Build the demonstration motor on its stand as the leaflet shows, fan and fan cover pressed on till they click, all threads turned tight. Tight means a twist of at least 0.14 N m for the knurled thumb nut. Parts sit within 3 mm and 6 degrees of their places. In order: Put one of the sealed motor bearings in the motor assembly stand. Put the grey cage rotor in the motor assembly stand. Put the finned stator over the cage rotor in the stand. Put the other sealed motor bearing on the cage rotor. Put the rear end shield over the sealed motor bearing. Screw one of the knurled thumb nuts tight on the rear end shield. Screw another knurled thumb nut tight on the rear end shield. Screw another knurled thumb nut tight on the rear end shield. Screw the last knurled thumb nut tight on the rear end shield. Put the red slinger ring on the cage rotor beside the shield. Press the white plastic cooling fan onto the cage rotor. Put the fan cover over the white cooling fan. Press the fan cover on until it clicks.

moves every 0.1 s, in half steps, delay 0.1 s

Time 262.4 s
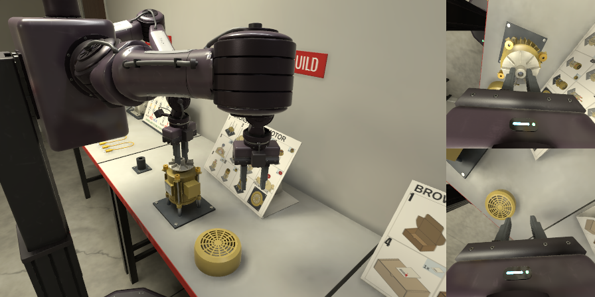C525 R522600403500600500600500508041e509512333 L467608454500600499560500580022e436504512

L494492501
hold
hold
hold
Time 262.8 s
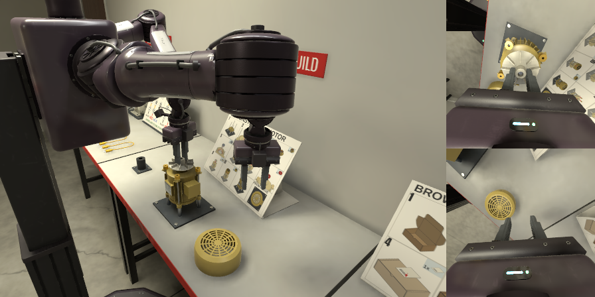C525 R522600403500600500600500508041e509513333 L467608454500600499560501580022e436504512

L496492499500500500513
hold
hold
hold
hold
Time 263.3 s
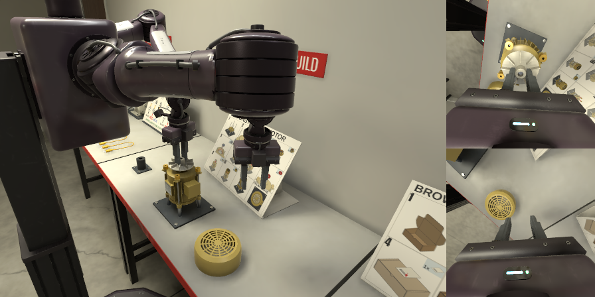C525 R522600403500600500600500508041e509513333 L467608454500600499560500580028e436504512

hold
hold
hold
hold
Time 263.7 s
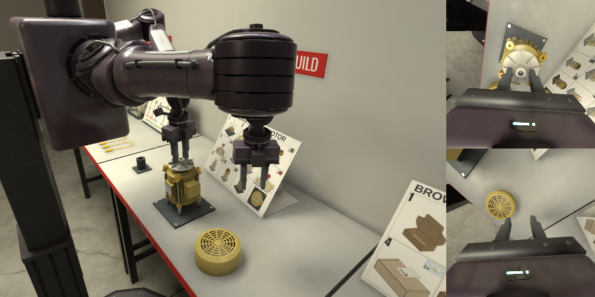C525 R522600403500600500600500508041e509512333 L467607454500600499560500580035e436504512

L497486500500498500500
L496472499500490500524
L495472497500466500500
L496478492500440500500
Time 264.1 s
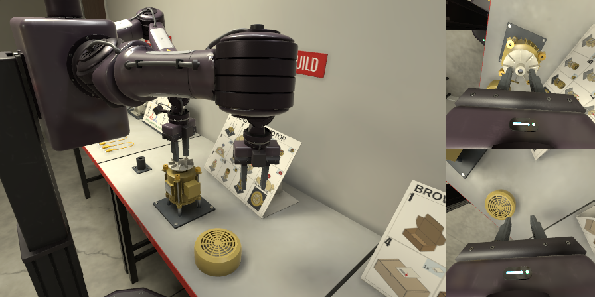C525 R522600403500600500600500508041e509513333 L467604454500600499557501582035e435502513

L495482489500420500500e504506498
L494484488500406500500e504488491
L492484487502402501500e505488489
L492486487502402501500e505488489
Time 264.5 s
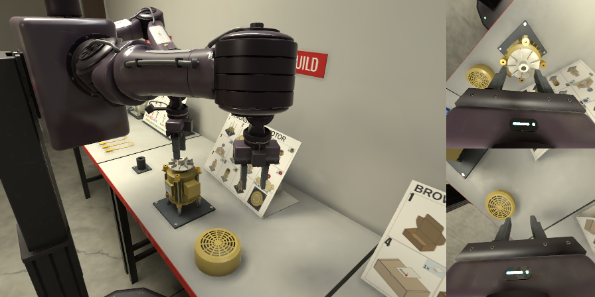C525 R522600403500600500600500508041e509512333 L466600452500600499503501600059e435502513

L494488488500402500500e504488491
L494488488500402500500e504490491
L494488488500400500500e504488488
L494488488500400500500e504496491
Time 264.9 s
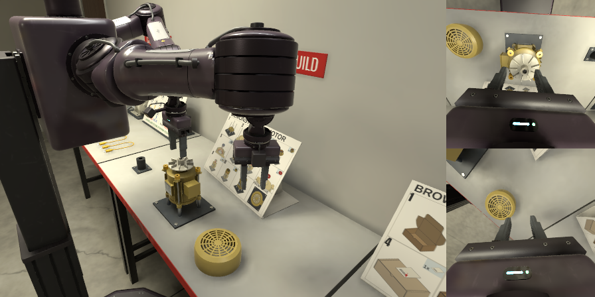C525 R522600403500600501600500508041e509512333 L465597449500600500434500575059e436499510

L494488488500402500500e502488490
L492488487500402500500e504490491
L492490487500402500500e504490491
L492492487500402500500e505492489
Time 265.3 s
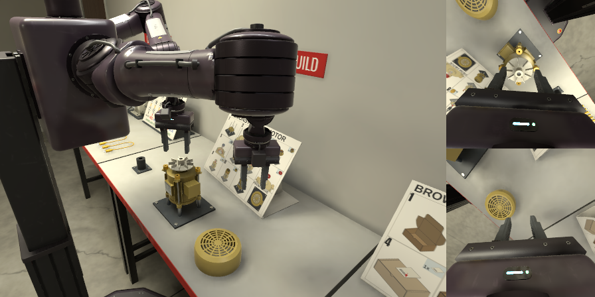C525 R522600403500600500600500508041e509512333 L465595446500600500400500508059e437497508

L492492490500402500500e506504492
L494494488500404500500e504494491
L494500491500422500500e504492488
L495504494500444500500e506504495
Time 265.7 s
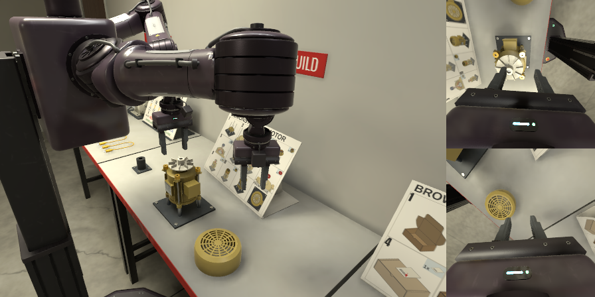C525 R522600403500600500600500508041e509512333 L464593443500600500426500433059e438495505

L495504497500470500500
hold
hold
hold
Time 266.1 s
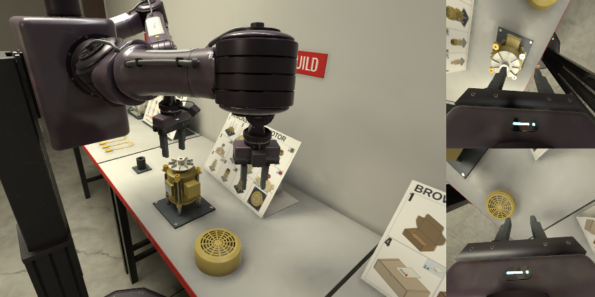C525 R522600403500600500600500508041e509512333 L463594442500600500440500420059e439496505

B500497500
B498489500
B496478500
B494467500
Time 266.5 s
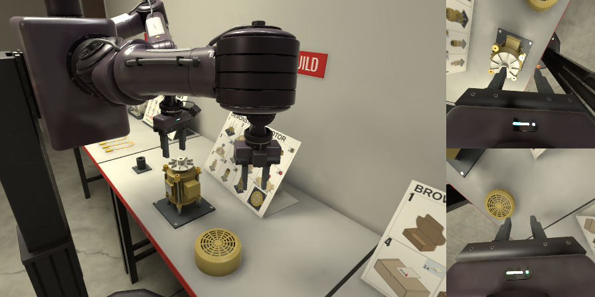C525 R523599401500600500600500508041e510512331 L464594441500600500440500420059e440496504

B493459500
B492454500
B492454500
B493457500
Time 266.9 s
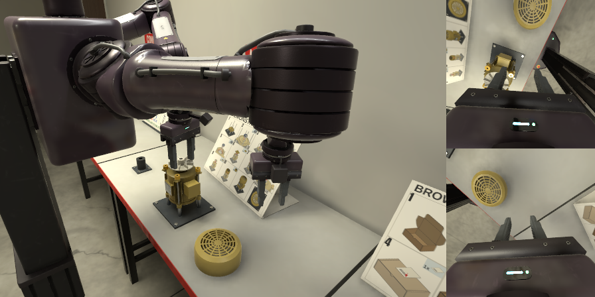C525 R533600383500600501600500508041e518512316 L474594422500600500440500420059e448496488

B494464500
B496473500
B497484500
hold
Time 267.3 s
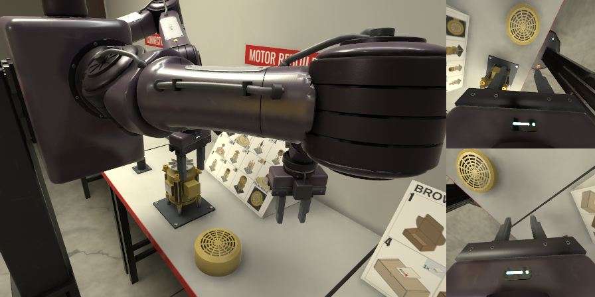C525 R540600370500600501600500508041e527512302 L481594410500600501440500420059e456496474

hold
hold
hold
hold
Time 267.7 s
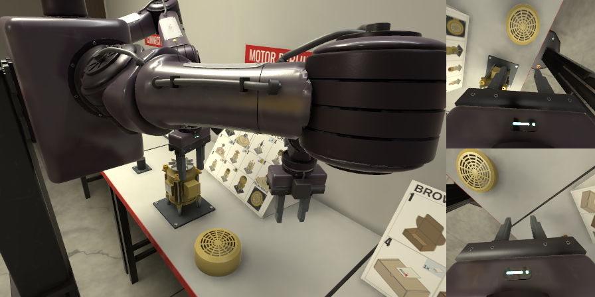C525 R540599371500600500600500508041e527512301 L481594411500600500440500420059e456496473

hold
hold
hold
hold
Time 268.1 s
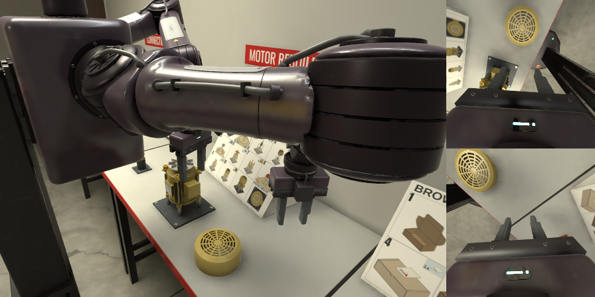C525 R540600369500600501600500508041e527512300 L481594409500600501440500420059e457496473

R484514508500488500519 L496520502
R471536514500472500500 L498546499
R455558522498456499500e526508536 L500572497
R444574531498444499500e534522549 L498592499
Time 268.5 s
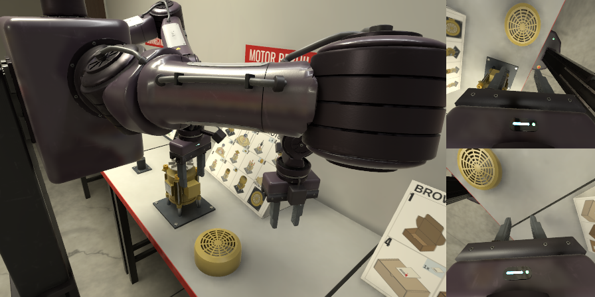C525 R536605372500600500597500522041e528512302 L481601409500600500440500420059e458499472

R435584537500436500500e538530561 L497602500
R434586539501434498500e536542564 L497604500
R436588536501440498500e532546569 L497602500498500499500
R448584529500450500500 L497592500
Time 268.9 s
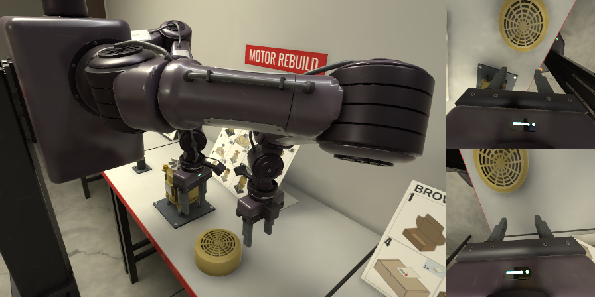C525 R521627381500600499572500569060e538521320 L482627409500600500440500420059e464516468

R465568519500466500500 L498568499
R481550509503482500500 L498548499e498550503
R492526501e499520504 L496524499e493536507
R496506499500498500500e498514496 L496506499
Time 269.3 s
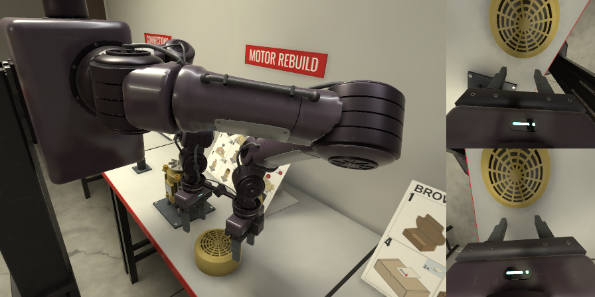C525 R516639384500600500559500580060e540526327 L482639409500600500440500420059e465525467

Re499504502
hold
R499500502 L499502502
R498518499500502500500 L503518500500498500500e496528502
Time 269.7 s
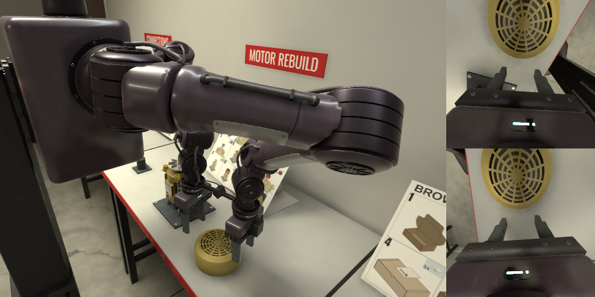C525 R516639384500600500559500581060e540527327 L482639409500600500440500420059e464527467

R498538499 L506536499e494550498
R497550500 L506550499e493552495
R493552503e494540508 L505554496e491558496
R489544505e494540505 L505544493e490552493
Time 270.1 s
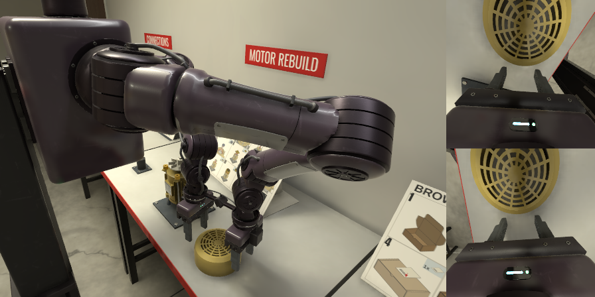C525 R516648384500600499560500580060e540531330 L483648409500600500441500419059e463535467

R488530506 L505530493e492536494
R490514508 L505514493e493526495
R488502506 L505502496e494518498
R489498505 L505498496
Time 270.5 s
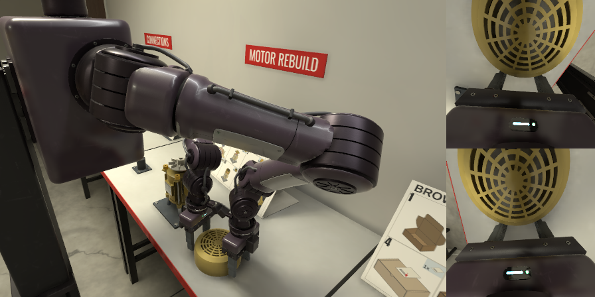C525 R514654385500600500560500580060e539537332 L485654407500600500441500419059e461544465

R492498504 L502500497
R492498504502500501500 L503500495
hold
hold
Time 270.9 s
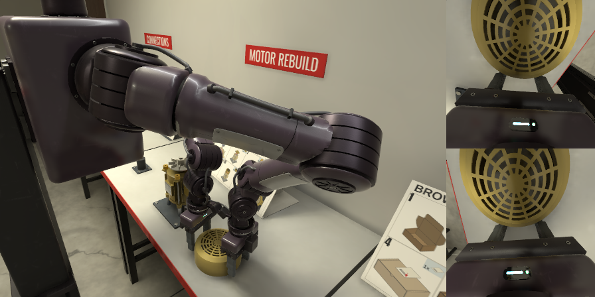C525 R514654385500600500560500580060e539538332 L485654407499600500440500420060e461545465

R492480504 L502478497
R492458504 L504456498
R491434506 L503436500
R486418510 L499420502
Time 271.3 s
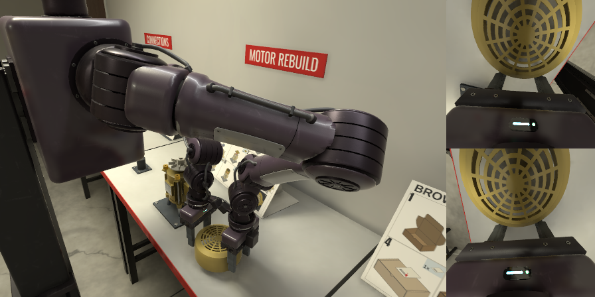C525 R514648385500600500560500580060e540536331 L485648408499600500440500420060e461543466

R482410515 L494408508500498497500
R481406523e507460507 L491406516e494444533
R475408532e508460523 L488408524e493426534
R472412539e510464534 L483410532e485416536
